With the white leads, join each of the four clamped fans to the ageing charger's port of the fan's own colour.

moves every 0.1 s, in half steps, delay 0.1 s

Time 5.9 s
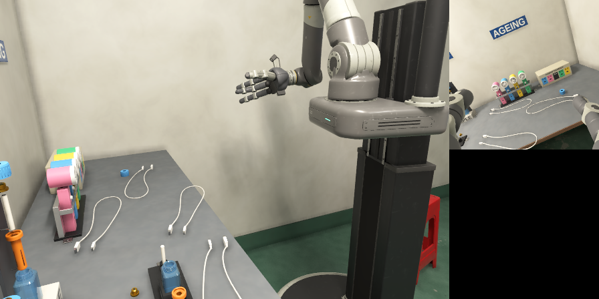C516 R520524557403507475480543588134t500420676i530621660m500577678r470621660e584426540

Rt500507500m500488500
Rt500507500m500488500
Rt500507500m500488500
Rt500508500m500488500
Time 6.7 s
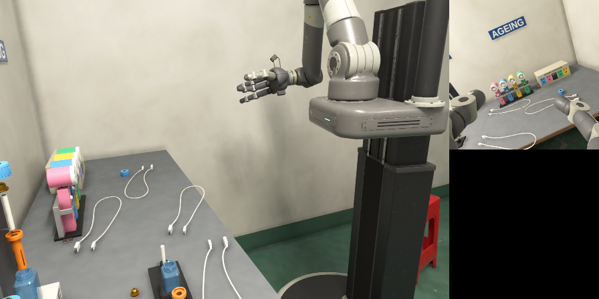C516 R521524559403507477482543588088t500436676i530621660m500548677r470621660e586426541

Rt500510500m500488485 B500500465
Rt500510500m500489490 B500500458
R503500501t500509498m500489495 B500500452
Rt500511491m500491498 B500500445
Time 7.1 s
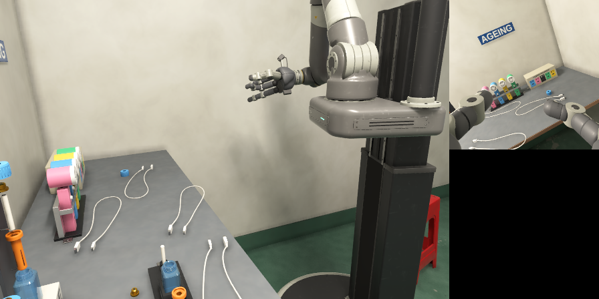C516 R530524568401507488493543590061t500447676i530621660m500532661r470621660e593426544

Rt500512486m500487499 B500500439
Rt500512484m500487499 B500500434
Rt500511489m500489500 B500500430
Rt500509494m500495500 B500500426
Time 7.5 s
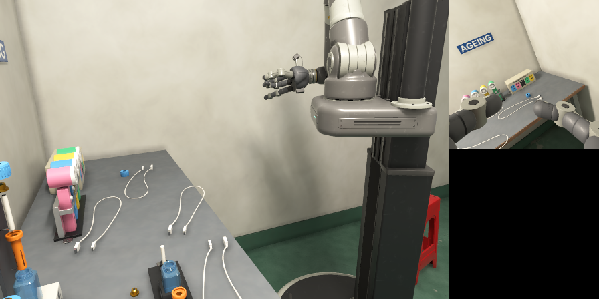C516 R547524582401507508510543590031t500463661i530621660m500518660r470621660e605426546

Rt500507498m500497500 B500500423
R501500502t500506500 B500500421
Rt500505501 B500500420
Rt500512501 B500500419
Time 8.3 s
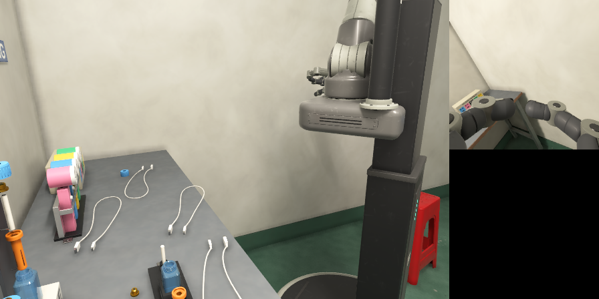C516 R599524601416507554551543574005t500479657i530620661m500507657r470620661e633426542

Rt500504501 B500500429
Rt500503500 B500500433
B500500437
Rt500502500 B500500443
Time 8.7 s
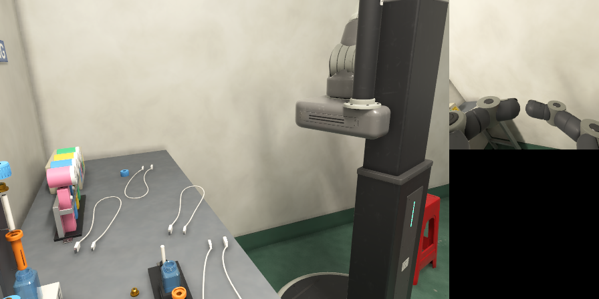C516 R624524600429507571566543562006t500483658i530624657m500512660r470624657e644426535

R497500499 B500500449
B500500456
B500500463
B500500471
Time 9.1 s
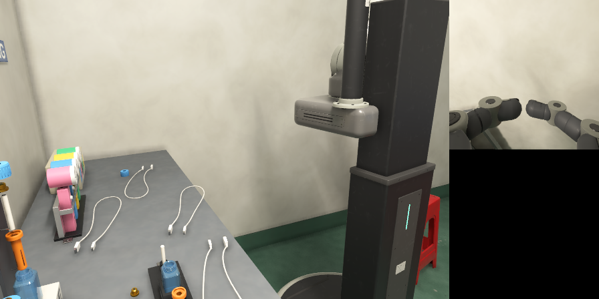C516 R641524597441507580574543551004t500485658i530625657m500512660r470625657e650426530

B500500479
R498498501 B500500487
B500500494
R498500501 B502500502
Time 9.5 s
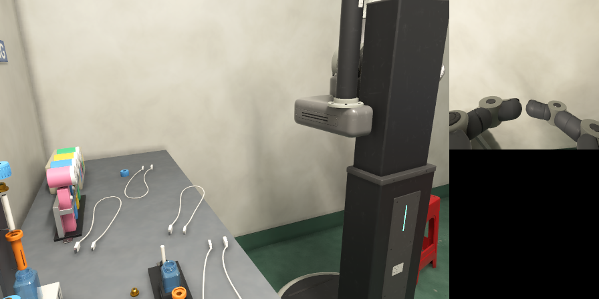C516 R647524595446507584577543547004t500485658i530625657m500512660r470625657e651426528

B505500511
B509500520
B514500529
R498500501 B518501536
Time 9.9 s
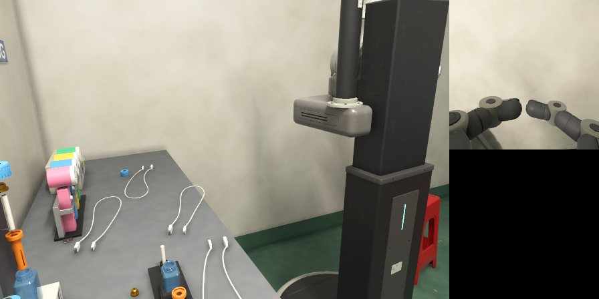C516 R641524599442507581575543550004t500485658i530625657m500512660r470625657e648426534

R497500502 B521501544
B524501549
B528501555
B531502562
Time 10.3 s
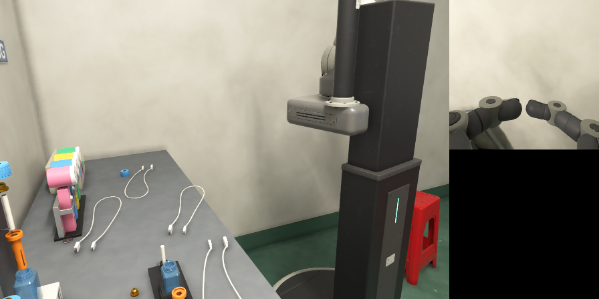C516 R620524611432507573568543560004t500485658i530625657m500512660r470625657e635426549

B533502568
R497500499 B535502571
B537503574
B538503577
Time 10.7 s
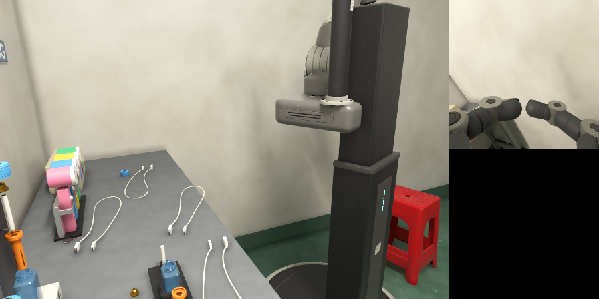C516 R586524624418507556553543573004t500485658i530625657m500512660r470625657e613426566

B539503578
B540503579
B540503580
B540503580
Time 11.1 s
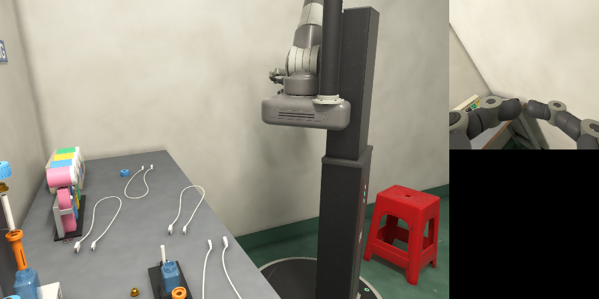C516 R544524629406507534534543584004t500485658i530625657m500512660r470625657e584426579

B539503579
B537503576
B536503572
B534503567
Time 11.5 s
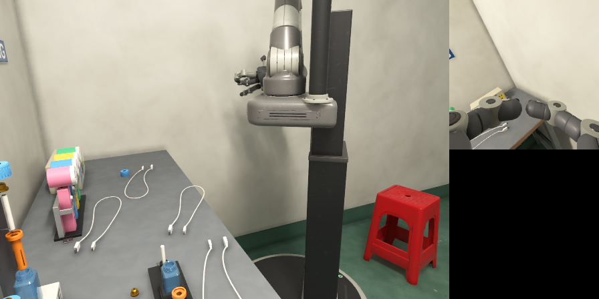C516 R503524623401507511513543589004t500485658i530625657m500512660r470625657e555426585

B532503563
B529502558
B526502551
B523502545
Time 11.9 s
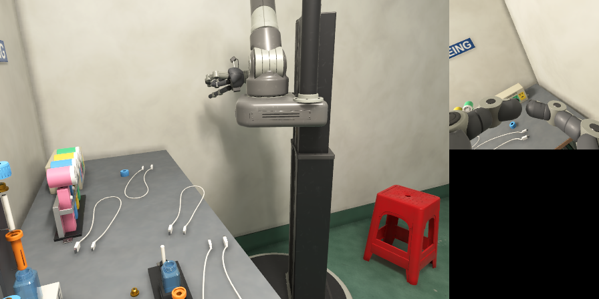C516 R472524612401507491495543590004t500485658i530625657m500512660r470625657e531426585

B519502538
R503500501 B515501530
B512501523
B508501517
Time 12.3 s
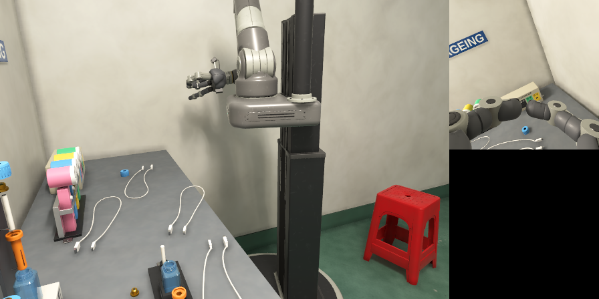C516 R455524603402507481486543589004t500485658i530625657m500512660r470625657e518426583

R501500502 B503501509
hold
hold
hold
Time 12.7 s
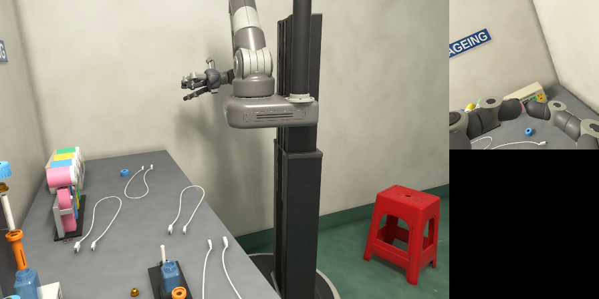C516 R453524602403507479484543589004t500485658i530625657m500512660r470625657e517426583

hold
hold
hold
B500500500
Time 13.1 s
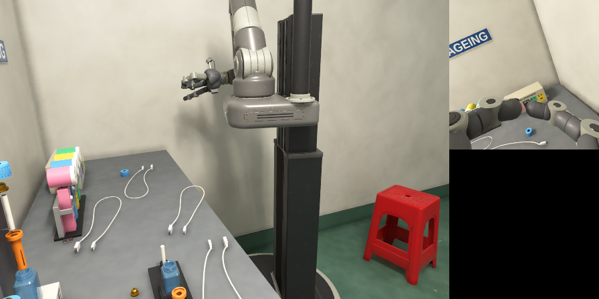C516 R453524601403507478483543589004t500485658i530625657m500512660r470625657e517426583

R499502496502498499500
R496508486503494498500
R492516474508488497500
R490524463513482494500e498502504
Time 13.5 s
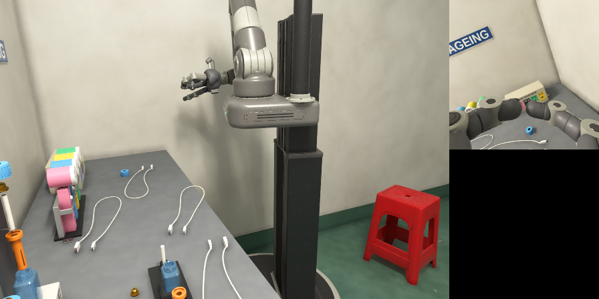C516 R452525599403509475481542589004t500485658i530625657m500512660r470625657e516426583

R491530453516474492500e499502503
R494538444521470491500e495504503
R496544436526464492500e491504504
R500548431529458493500e491504504
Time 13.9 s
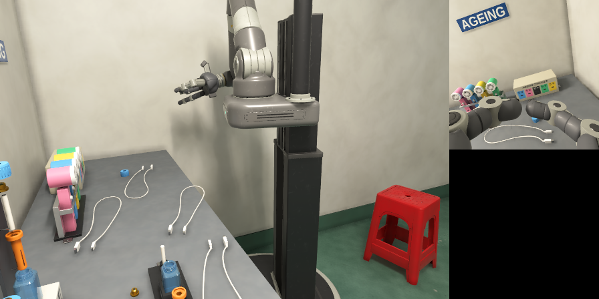C516 R451533588411518458465530589004t500485658i530625657m500512660r470625657e515427584

R506554429534454494500e491504504
R512560430538450496500e488504503
R518562436542446499500e485506503
R522566442544442502500e488504503
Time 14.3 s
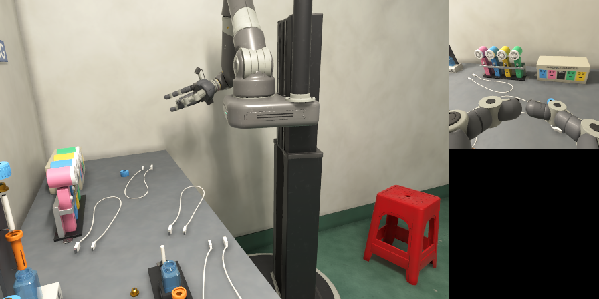C516 R453546571431534436435509575004t500485658i530625657m500512660r470625657e513429586

R524568453547438505500e486504504
R523568466550436510500e485504503
R518566481550434515500e484504501
R511564495551434519500e486504500
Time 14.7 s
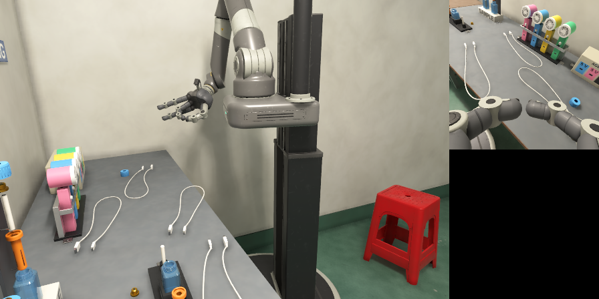C516 R459562562461556427408481535004t500485658i530625657m500512660r470625657e510431588

R500560507551434524500e486504500
R489554517551434527500e486502500
R473548525550434529500e486502500
R459540529548436533500e486502500
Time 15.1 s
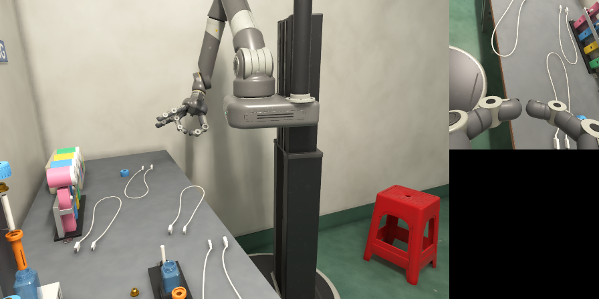C516 R458575565483577438412460475004t500485658i530625657m500512660r470625657e507432589

R446530531546440534500e487502499
R436520530545444535500e490502499
R428512525540446536500e490502499
R422502520537450535500e490504499
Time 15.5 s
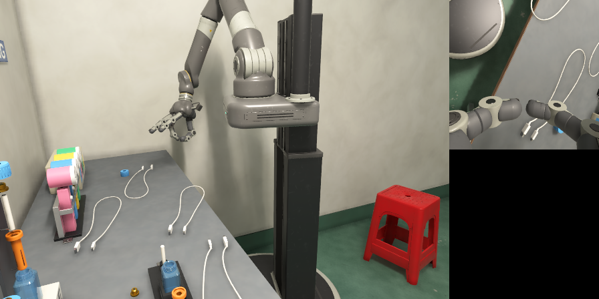C516 R446582572484590460447458426004t500485658i530625657m500512660r470625657e504434589

R419494515535454535500
R423488510529460534500
R428486504524466530500
R436484501522472526500
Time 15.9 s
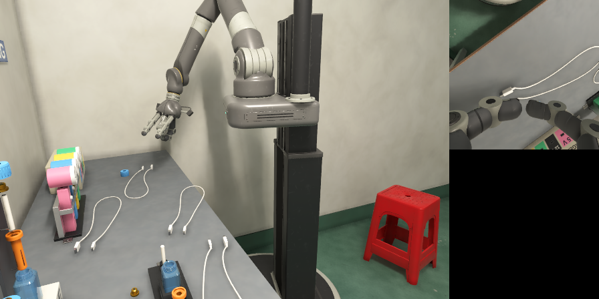C516 R427581575472592474487470406004t500485658i530625657m500512660r470625657e502434590

R447482499519476521500
R457484497515480519500
R469488496510486515500
R482492498505492508500
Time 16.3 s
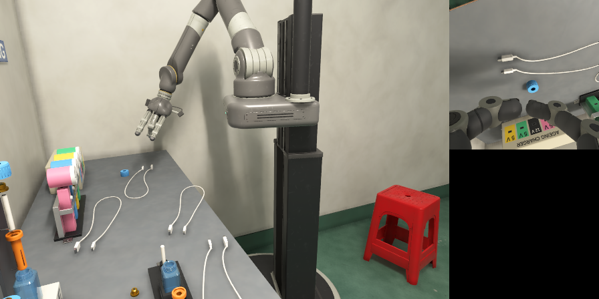C516 R416577574461590480508482402004t500485658i530625657m500512660r470625657e501435589

hold
hold
R500500500
R500500500
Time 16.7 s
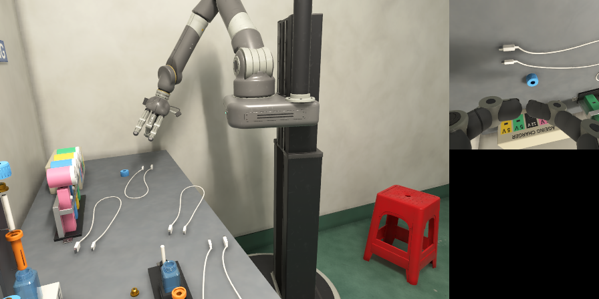C516 R414576574460590481510484402004t500485658i530625657m500512660r470625657e501435589

hold
R497514499499500503500
R490534499499502506500
R484560498
R482578498
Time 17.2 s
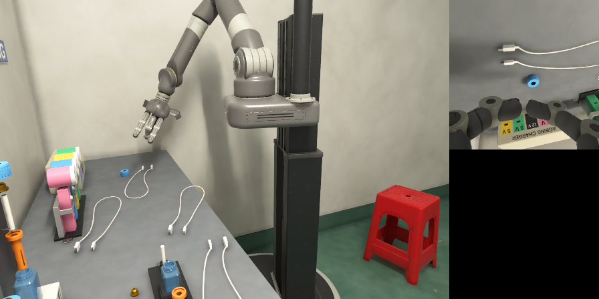C516 R413581574458588481510483402004t500485658i530625657m500512660r470625657e497441594

R486580497
R490570499502500499500
R493556500
R494544499501500497500
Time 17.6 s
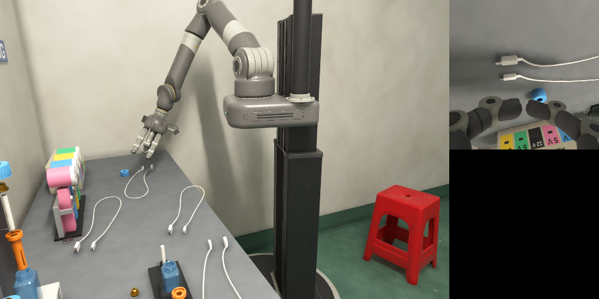C516 R410598574458589481510483402004t500485658i530625657m500512660r470625657e486452599

R498526501
hold
hold
hold
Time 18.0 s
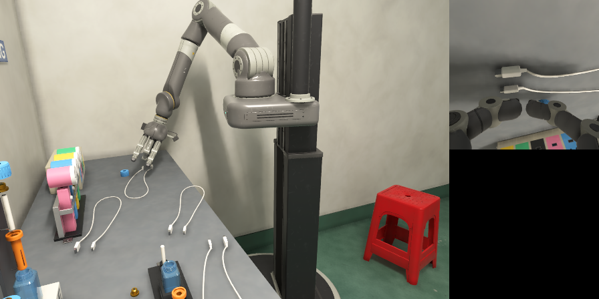C516 R409603574459589481510483402004t500485658i530625657m500512660r470625657e484455599

R499514503
R500530507
R499534510
R499532510502500499500
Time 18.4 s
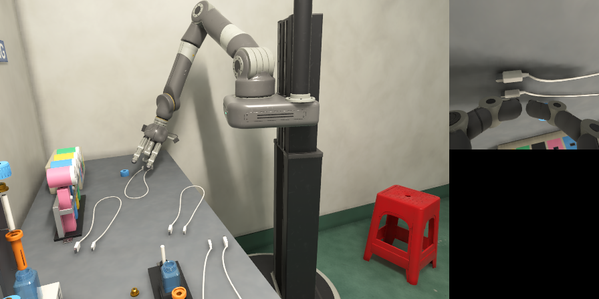C516 R409607575459589481510483402004t500485658i530625657m500512660r470625657e482459602

R501532504
R498530501
R487518499
R475506495
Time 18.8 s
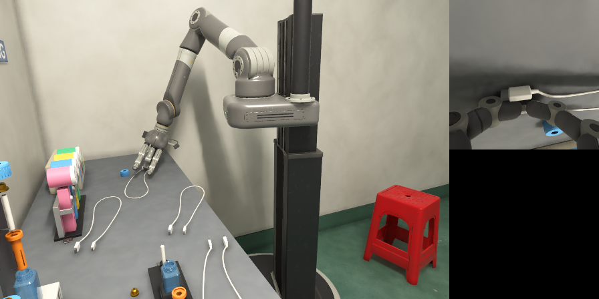C516 R409613576460590481510484402003t500486656i530625657m500512660r470625657e479463602

R466504491t500498502
R464502492
R465502494t500497503
R468500495
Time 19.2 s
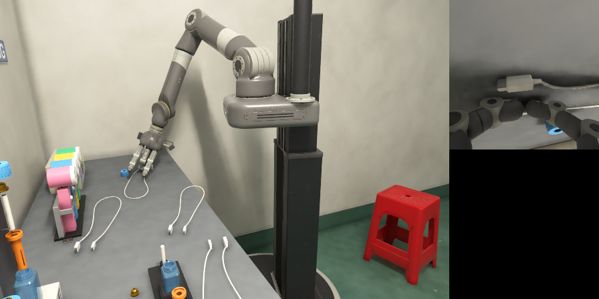C516 R402614575460590482510484402002t500487656i530625657m500512660r470625657e474464599

R482490498t500496503
R500480500t500496503
R506482501t500499501
Rt500501500
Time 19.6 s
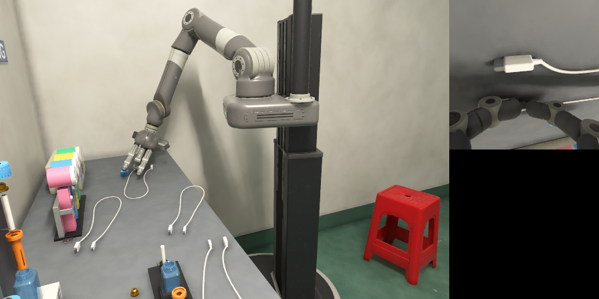C516 R399611574460590482510484402006t500483659i530625657m500512660r470625657e474462598

Rt500501499
Rt500501499
R502500499500502500500
R502506496500514500500
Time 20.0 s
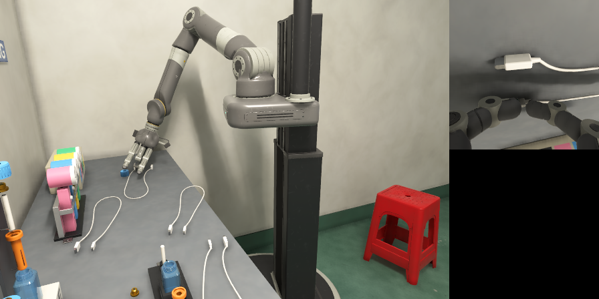C516 R399611574460590481510484402005t500484658i530625657m500512660r470625657e474462598

R500512493500526500500
R500514493500530500500
R501514494500528500500
R496508498501518502500
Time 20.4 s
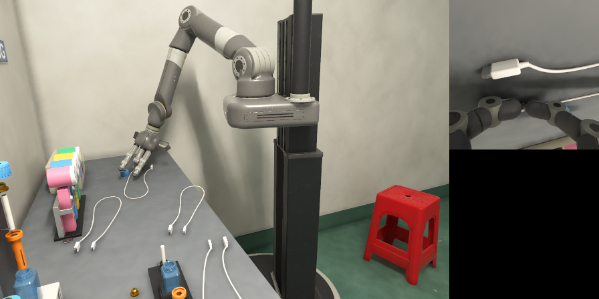C516 R399613573457589489491484402004t500485658i530625657m500512660r470625657e468461593

R492506498
R486506500m500501500
R484502501
R496492501
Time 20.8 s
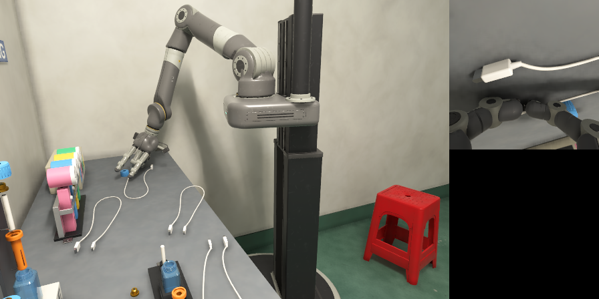C516 R397613573456589492486484402003t500486657i530625657m500512659r470625657e466461591

R506480501t500498502
R507482500t500499501
hold
hold
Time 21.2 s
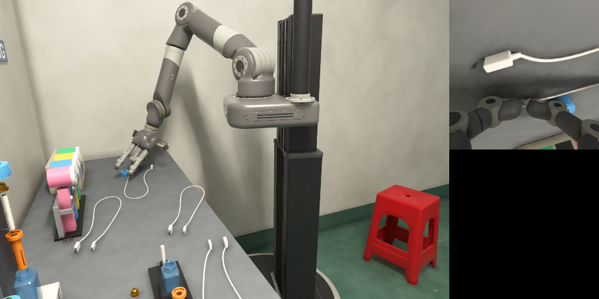C516 R398610573456589492486484402005t500485658i530625657m500513660r470625657e468458590

hold
R499484498500522500500e489478472
R497468495502544499500e476456437
R496468491503552501500e465456420
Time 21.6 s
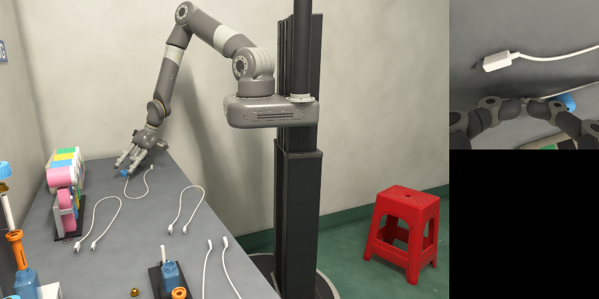C516 R398608574455589496475484405005t500485658i530625657m500513660r470625657e465454584

R496476493504554502500e460464414
R497482495504554502500e457472409
R496486493506554501500e457478401
R493488493504556499500e457484394
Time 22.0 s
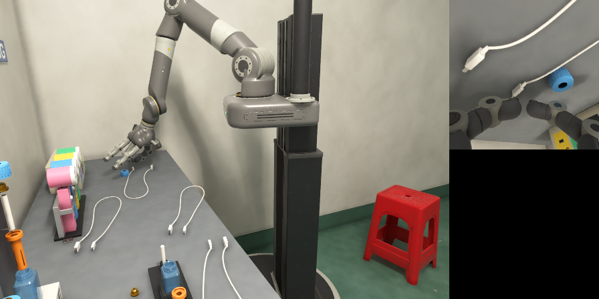C516 R397603572456589516439484422005t500485658i530625657m500513660r470625657e457448566

R493490493503556498500e461490389
R495494496501548497500e468494399
R495498496497540495500
R494498499497536495500e480502422
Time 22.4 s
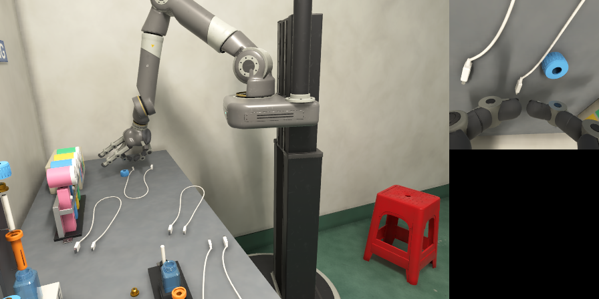C516 R396602572467589532414486451005t500485658i530625657m500513660r470625657e450447545

R493500497494530494500e488506456
R496502501490526495500e495506496
R497504502488526496500e502506532
R498506504487524494500
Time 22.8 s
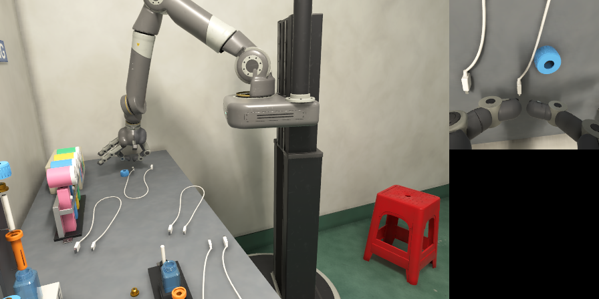C516 R395602572478592532405487473005t500485658i530625657m500513660r470625657e449448543

R496512505480520494500
R497518507473516496500
R497516507475510498500
R498506504484504498500
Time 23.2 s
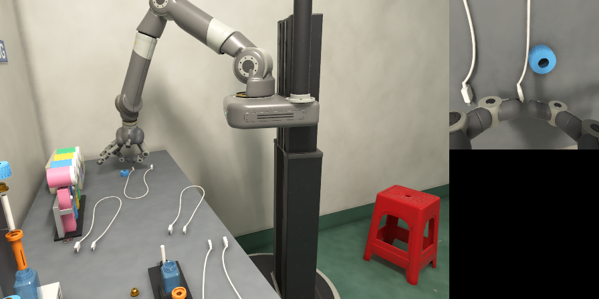C516 R394605573486597520401488488005t500485658i530625657m500513660r470625657e452451562

hold
hold
R500502500
R501506504500496500500
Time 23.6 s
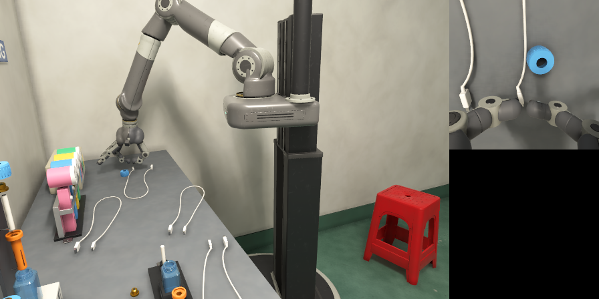C516 R394605573487598516401488489005t500485658i530625657m500513660r470625657e453452565

R500518507498482501500
R501528509498476501500
R501530509500486500500e487518502
R501522504e486512490
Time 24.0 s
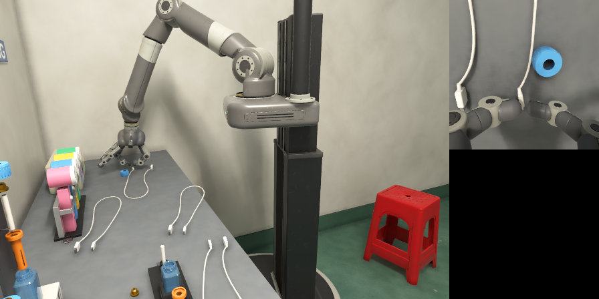C516 R394610574485598514403488478005t500485658i530625657m500513660r470625657e452456568

R508510502e496502493
R516502506e502494496
R514500507e502494496
R509502503e501498497
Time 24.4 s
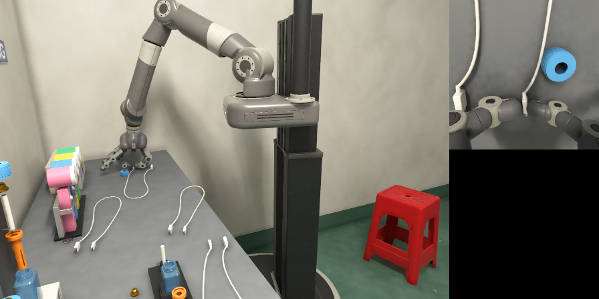C516 R396612575484598514403488477005t500485658i530625657m500513660r470625657e452456567

R506502501e499498498
R506504501e499500498
R506504501e499502498
R504504502e499500498
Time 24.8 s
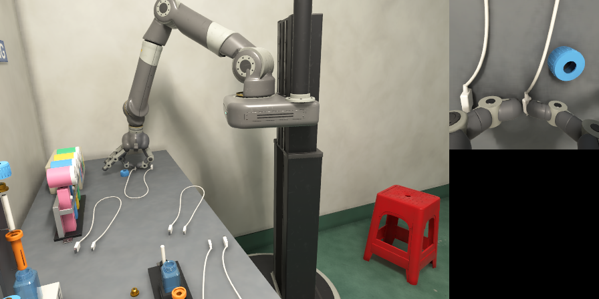C516 R398613576484598514403488477005t500485658i530625657m500513660r470625657e452456566

Re499500498
hold
Rm500500501
hold
R501502497502500499500
